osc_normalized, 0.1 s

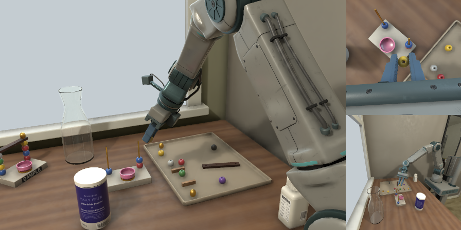R 651 132 144, 35 37 -86, 73 -68 0, 20. Base. Camera -185 346 541, 88 -30 -36, -33 -94 -2

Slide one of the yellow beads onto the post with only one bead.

[0.028, 0.130, 0.002, 0.000, 0.001, -0.069, 0.69, 0.000, 0.000, 0.000]
